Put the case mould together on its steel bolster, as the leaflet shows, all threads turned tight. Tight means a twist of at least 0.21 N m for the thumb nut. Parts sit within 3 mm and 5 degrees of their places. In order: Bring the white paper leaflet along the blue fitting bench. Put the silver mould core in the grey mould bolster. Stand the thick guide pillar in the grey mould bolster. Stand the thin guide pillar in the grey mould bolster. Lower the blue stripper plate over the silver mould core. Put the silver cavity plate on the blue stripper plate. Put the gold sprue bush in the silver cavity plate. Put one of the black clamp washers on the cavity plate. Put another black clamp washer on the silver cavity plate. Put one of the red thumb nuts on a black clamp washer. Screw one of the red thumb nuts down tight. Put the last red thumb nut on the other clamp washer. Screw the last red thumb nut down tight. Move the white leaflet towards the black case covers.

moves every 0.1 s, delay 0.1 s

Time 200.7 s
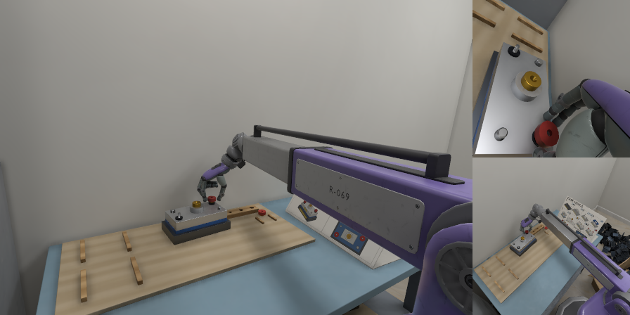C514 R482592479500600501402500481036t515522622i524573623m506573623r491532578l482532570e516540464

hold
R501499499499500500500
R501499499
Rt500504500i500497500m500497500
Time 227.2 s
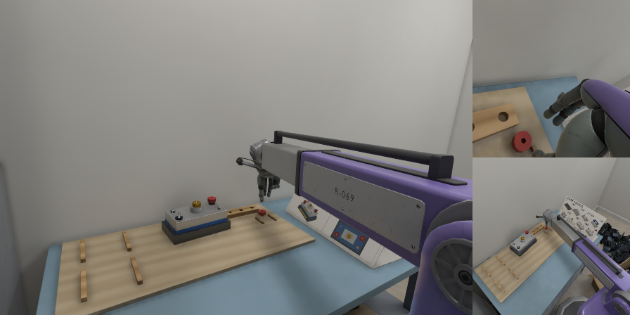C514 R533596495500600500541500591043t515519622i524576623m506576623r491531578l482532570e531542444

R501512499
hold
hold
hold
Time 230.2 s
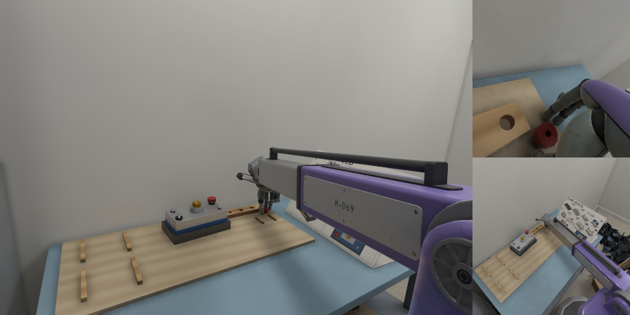C514 R535611502500600500550500586042t515519622i524576623m506576623r491531578l482532570e530557452

Ri500492500m500494500
R500499499t500505500i499492500m500494500
Rt500504500i500493500m500494500
Rt500505500i500493499m500494500
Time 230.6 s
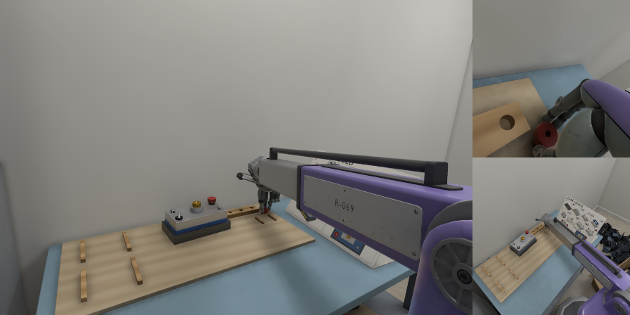C514 R535611502500600500550500586028t515525622i524566623m506568623r491531578l482532570e530557452

R501499499t500500499i500498500m500494500
Rt500506498i499496499m500497498
Rt501515495i498493498m500495497r500499497l501500498
Rt502522493i498490498m500493496r500499496l502499496
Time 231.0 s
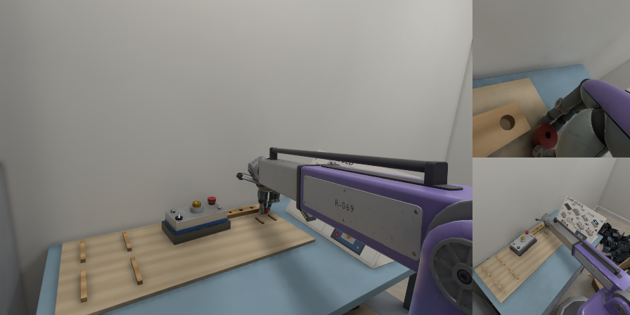C514 R535611502500600500550500586025t515525622i524564623m506565623r491531578l482532570e530557452

Rt502520494m500492497r500499496
Ri499489498m500491497r500499496l502499496
Rr500499496l501499496
Rr500499496l501499496
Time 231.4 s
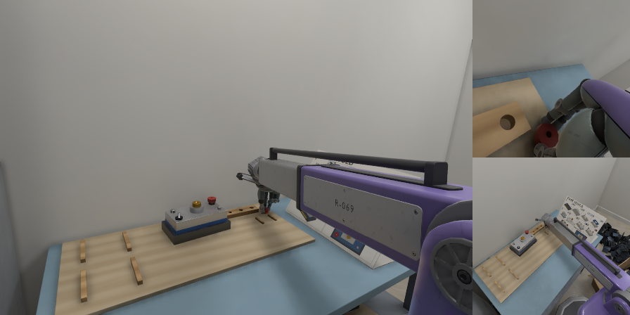C514 R535611502500600500550500586023t515526622i524563623m506565623r492530574l483531565e530557452

Rt503520494r500499496l501499496
Rm499491496r500499496l501500497
R501496499t503521493m499490496r500499496
R501490499i498490497r500499496l500501498
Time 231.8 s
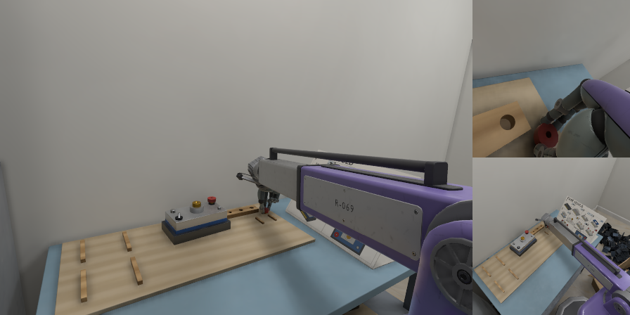C514 R535611502500600500550500586023t515526622i525563623m506565623r492529570l484530560e530557452

R501481499t503522492r500499496
R501473499i497489497r500500496l500501498
R499464499
R497454497
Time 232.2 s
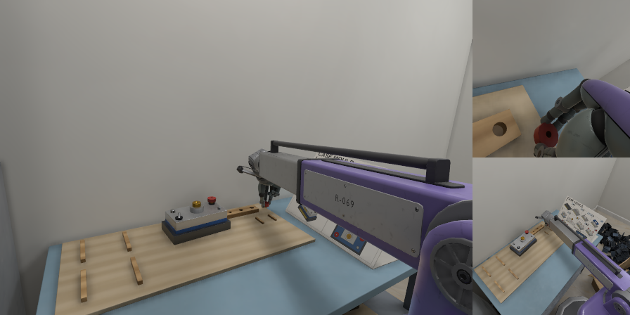C514 R535603502500600500551500586023t516527622i524564623m506565623r492528566l483531557e530551452

R491453493500496500500
R483461486500487500500t501521493i499487497r500501498
R475473481500478500500
R469485476500471500500
